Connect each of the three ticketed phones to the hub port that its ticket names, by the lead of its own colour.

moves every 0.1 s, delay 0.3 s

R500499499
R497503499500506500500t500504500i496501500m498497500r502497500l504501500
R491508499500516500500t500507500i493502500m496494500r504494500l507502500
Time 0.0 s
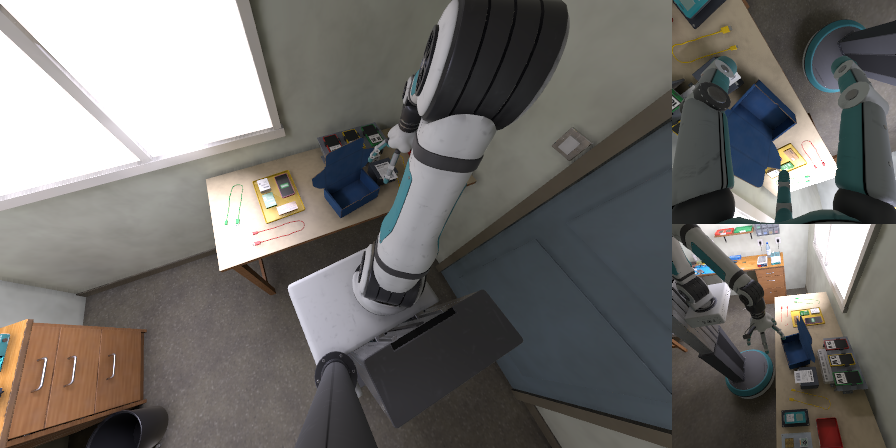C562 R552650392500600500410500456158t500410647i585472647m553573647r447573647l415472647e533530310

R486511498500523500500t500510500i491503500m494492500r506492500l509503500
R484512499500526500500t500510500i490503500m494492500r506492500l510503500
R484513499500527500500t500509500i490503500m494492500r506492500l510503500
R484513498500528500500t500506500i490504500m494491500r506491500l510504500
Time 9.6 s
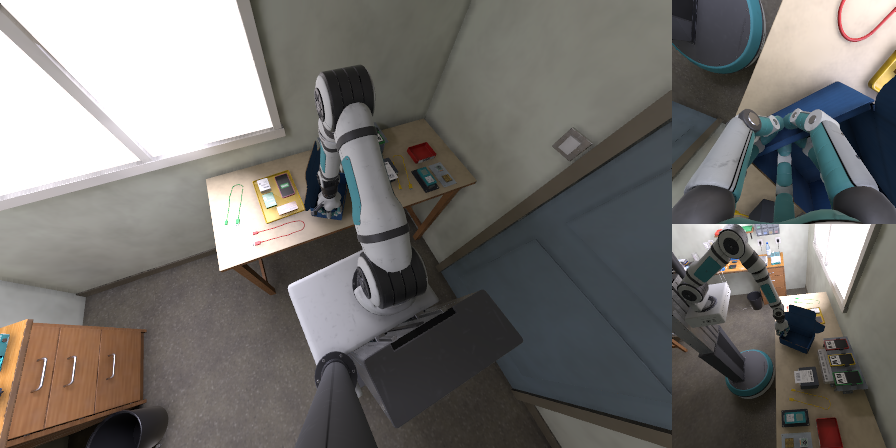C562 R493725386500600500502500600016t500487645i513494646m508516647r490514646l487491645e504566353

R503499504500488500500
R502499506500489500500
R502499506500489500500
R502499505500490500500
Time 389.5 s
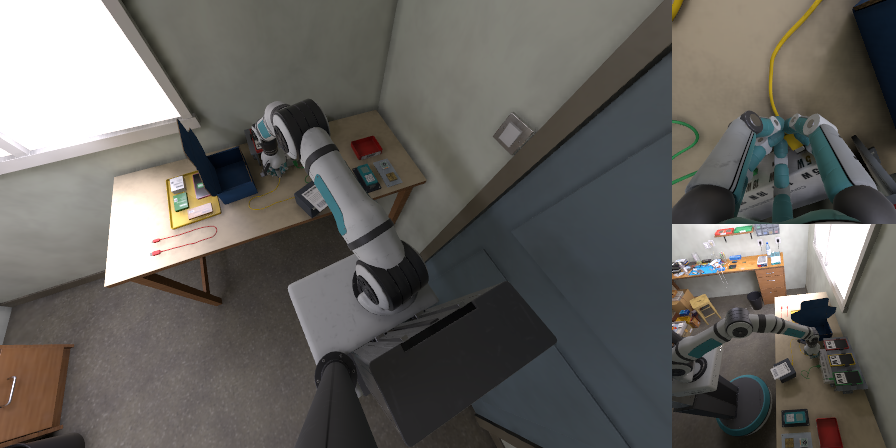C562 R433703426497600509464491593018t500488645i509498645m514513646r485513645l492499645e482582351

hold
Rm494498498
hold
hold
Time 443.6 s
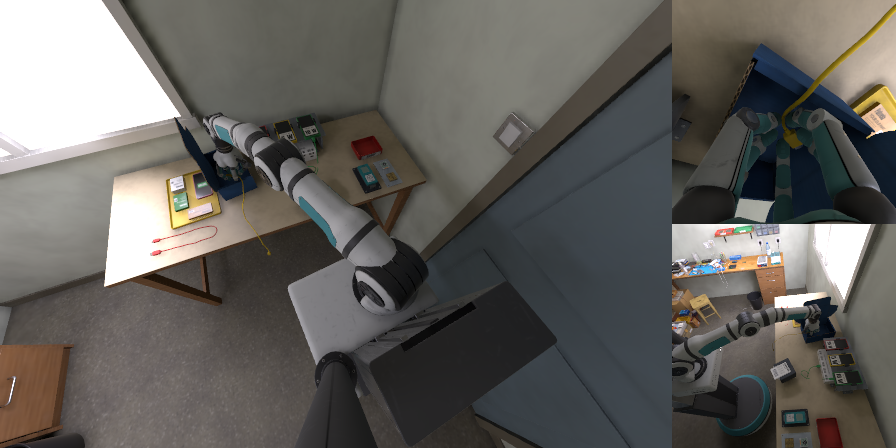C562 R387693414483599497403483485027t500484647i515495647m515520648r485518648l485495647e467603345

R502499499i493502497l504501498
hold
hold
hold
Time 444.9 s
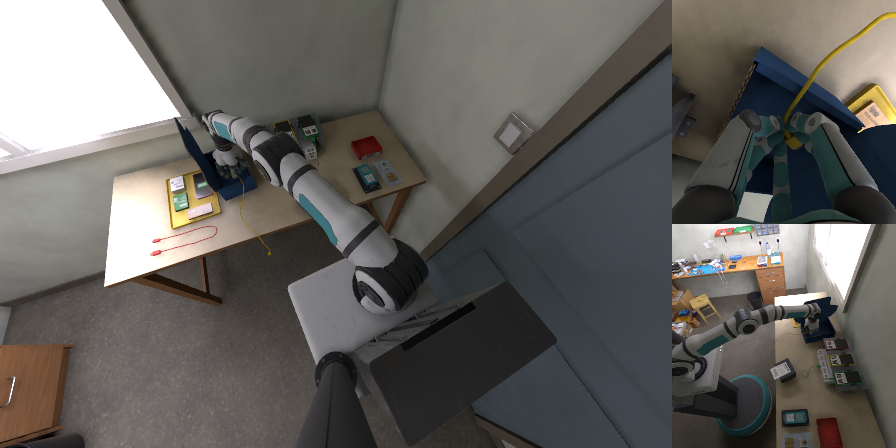C562 R390687412482598498403482487017t500488645i511497645m514512647r486511646l492498643e470588343

R547493486499520502500
R551498492500524502500
R551503499500527502500
R547511507500528502500
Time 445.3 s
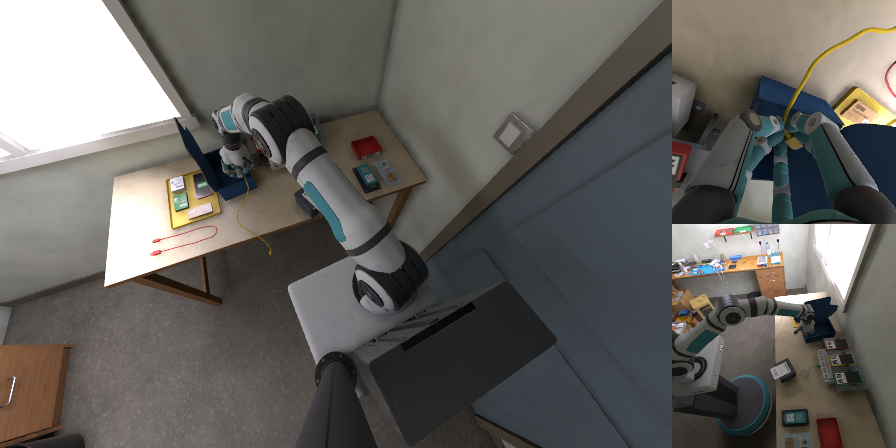C562 R404680406478598502403478507017t500488645i511497645m514512647r486511646l492498643e479566338

R542517513500529501500
R534523517501530501500
R527528520502530501500
R519529521502528502500
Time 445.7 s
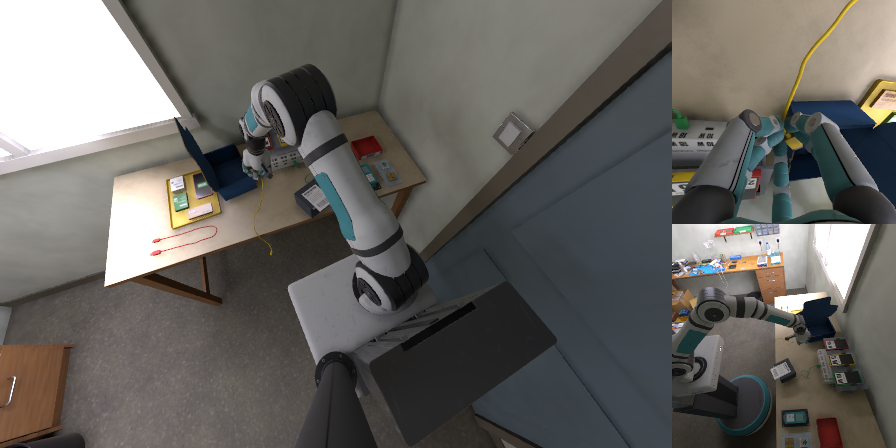C562 R424683408477597512414474544017t500488645i511497645m514512646r486511646l492498643e487558338

R512527520502525502500
R505522516501519501500
R502516513501513500500
R501509508501507500500
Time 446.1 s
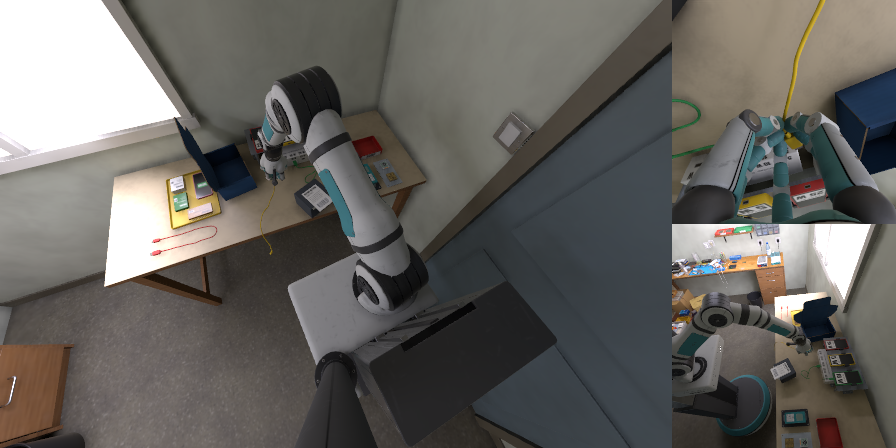C562 R434695417482596522441471575017t500488645i511497645m514512646r486511646l492498643e486565343

hold
hold
hold
hold
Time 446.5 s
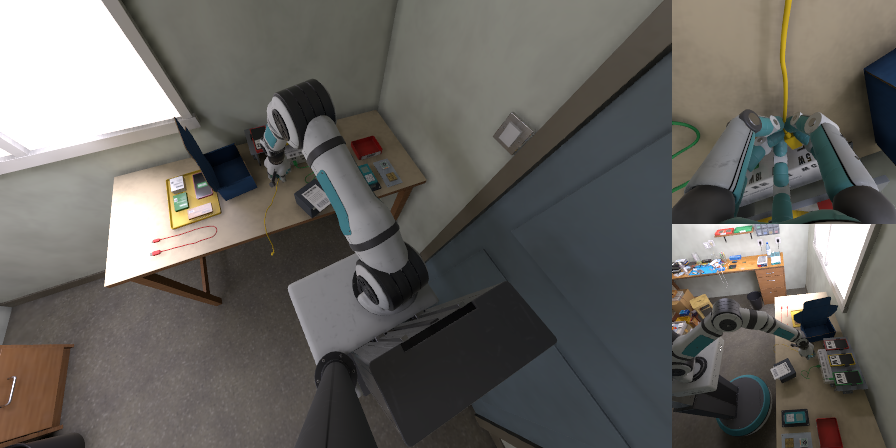C562 R435702421486596526454471584017t500488645i511497645m514512646r486511646l492498643e485569345

hold
hold
R500500502
R499501504
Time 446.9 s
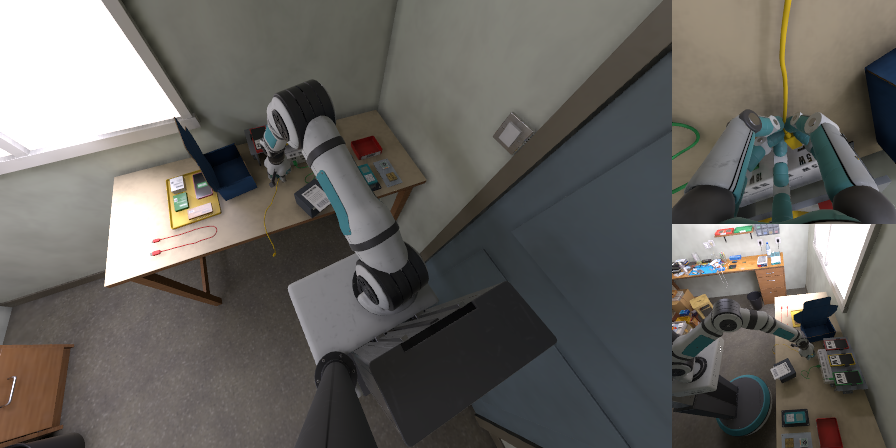C562 R435702421486596526454470584017t500488645i511497645m514512646r486511646l492498643e485569346

R499502505
R500501505
R500500504
R501500502
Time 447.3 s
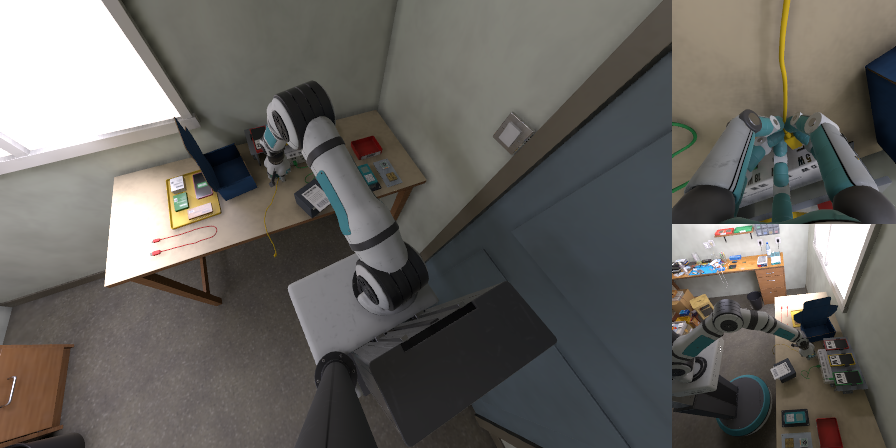C562 R434702423486596526454470584017t500488645i511497645m514512646r486511646l492498643e484571346

hold
Ri495500497m493498497r508498497l502500499
Rt500501500i498499499m495500499r506500499l499499501
Rt500500501m495501499
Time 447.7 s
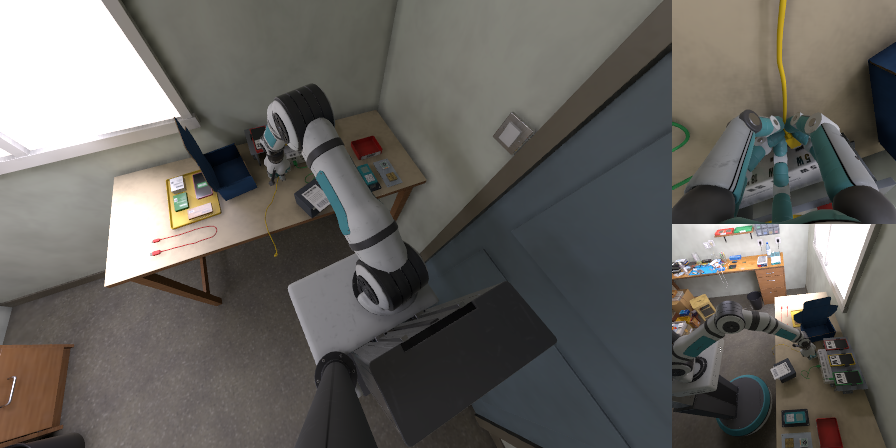C562 R434703424486596526454470584014t500488645i511498645m513510645r486510645l493498643e484572347

hold
Rt500501500m495500499
hold
Rr507499498
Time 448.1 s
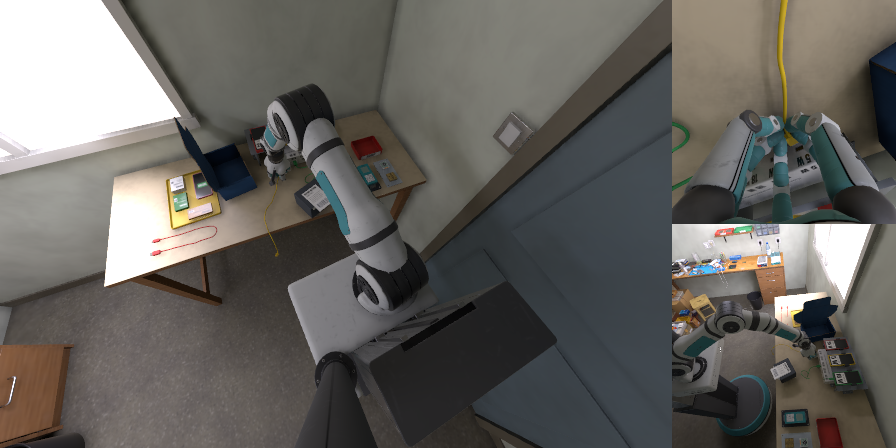C562 R434703424486596526454470584015t500487646i512498645m513510646r486510646l492498644e484572347

hold
Rl501500500
hold
hold
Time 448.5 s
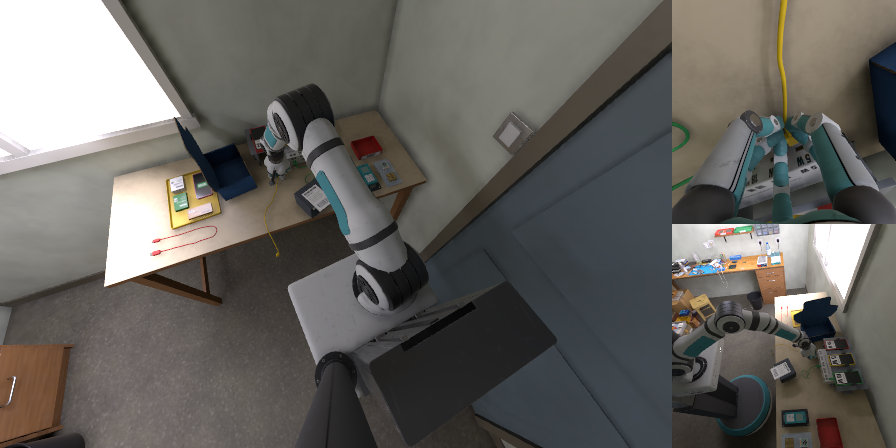C562 R434703424486596526454470584015t500488646i512498645m513510646r486510646l492498644e484572347

R502499499502498503500t500502499
R502500499504495507500
R503500500505495508500
R503499500505495508500
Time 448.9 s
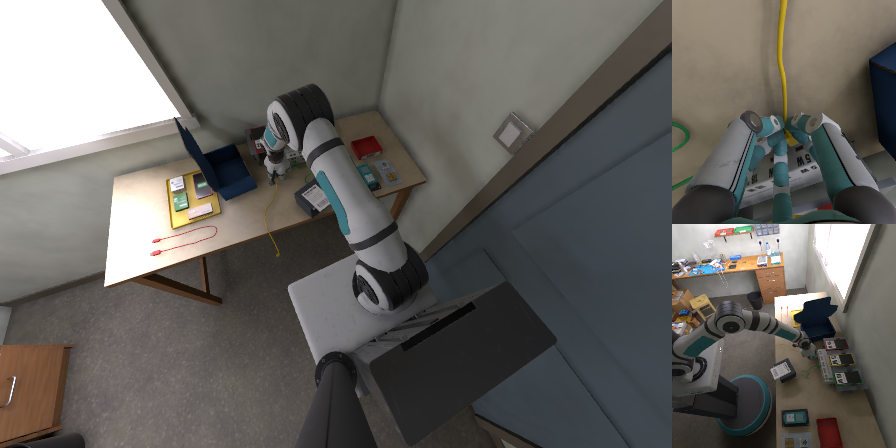C562 R434703424485595526454470583015t500488646i512498645m513510646r486510646l492498644e485571347

R502499499505495507500
R502499499504496506500
R502499500503496505500
R503499501503497504500
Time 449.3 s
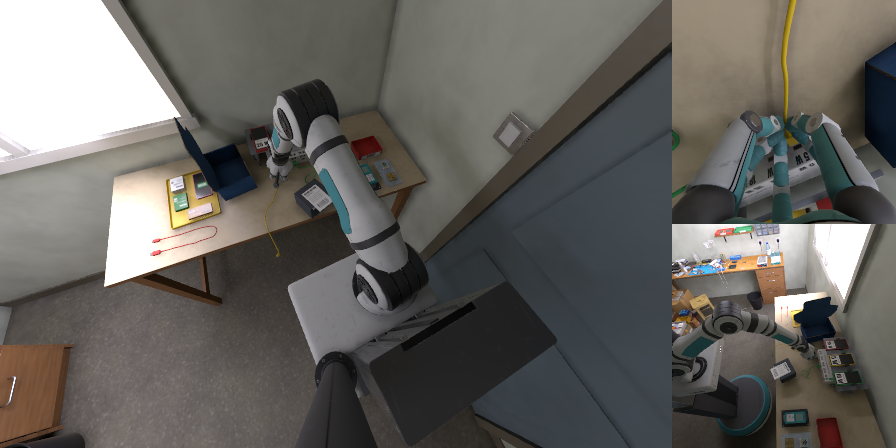C562 R434703424473591531452459577015t500488646i512498645m513510646r486510646l492498644e488569347

hold
hold
hold
hold
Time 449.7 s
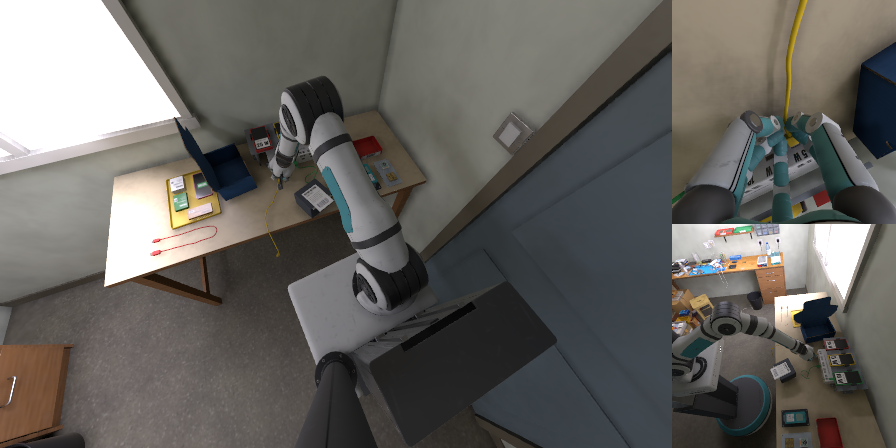C562 R435703425466588534451452573015t500488646i512498645m513510646r486510646l492498644e489569348

hold
hold
hold
R501500500
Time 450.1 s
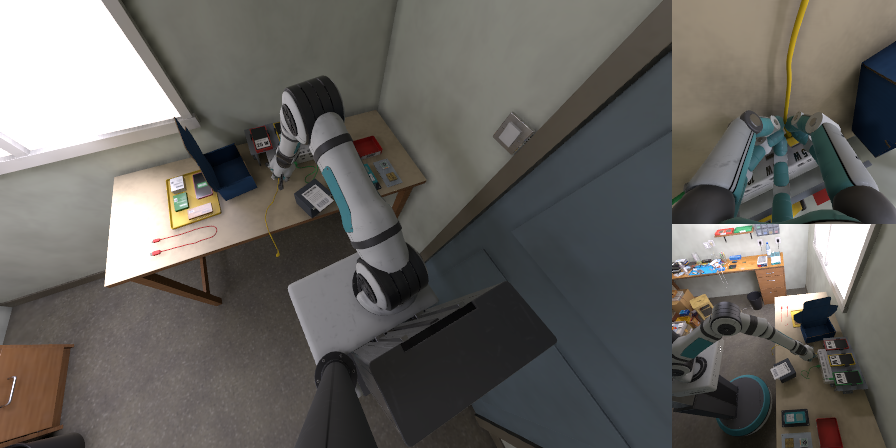C562 R435703425466587534451452573015t500488646i512498645m513510646r486510646l492498644e489569348

R501500501
R501500501
R501499502
R500499502i495500498m494499498
R500499503t500503498m493498497r508498497l502500499
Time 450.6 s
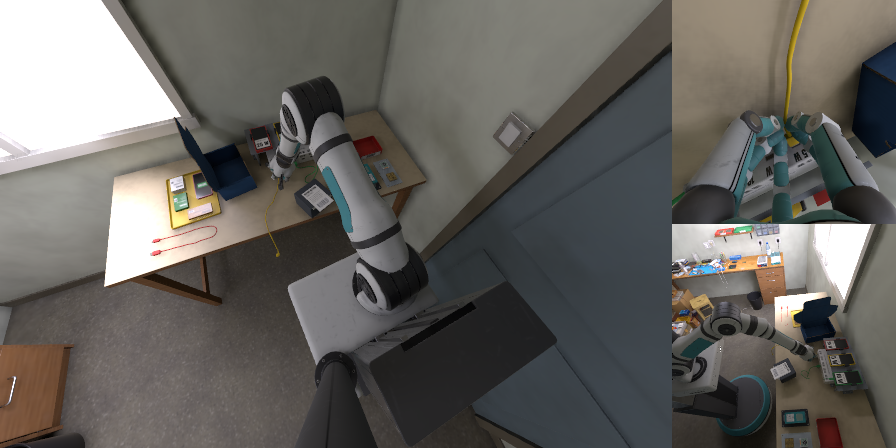C562 R435703425466587534451452573015t500488646i512498646m513510646r487510646l492498644e489569348

R500499503t500504498i493500497r508497497l503501498
R500499504i493501496m492497497l504501498
Rt500505497i492501496r509496496l504501498
Rr509497496
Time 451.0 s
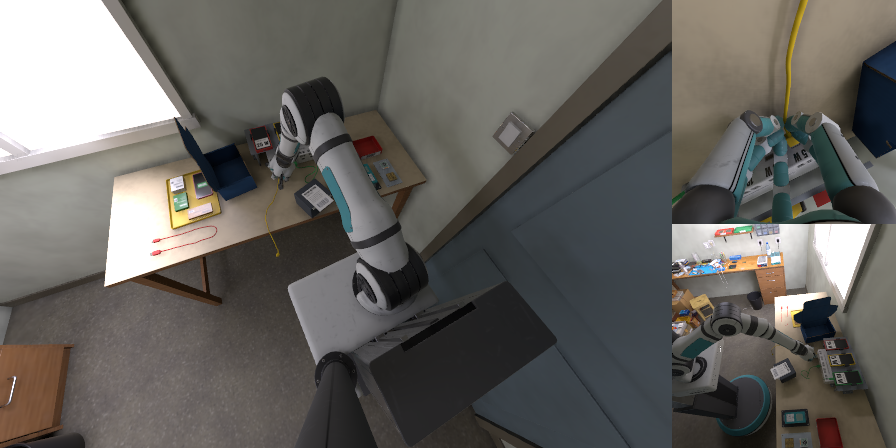C562 R434704426466588534451452573014t500487646i512498646m513510645r487510646l492498644e489570349

Rm492498497
hold
hold
R502498501
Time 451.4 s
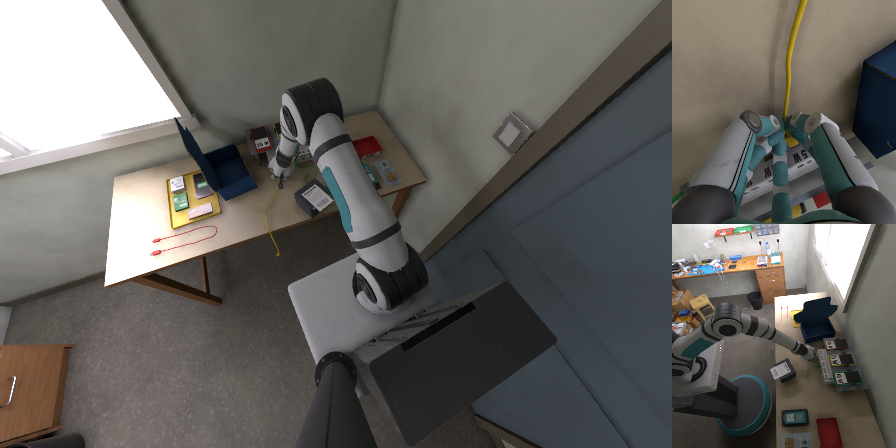C562 R434704426465588534451453573013t500487646i512497646m513508645r487508645l494497643e489570349

R502498500
R502498499
R502498498
hold
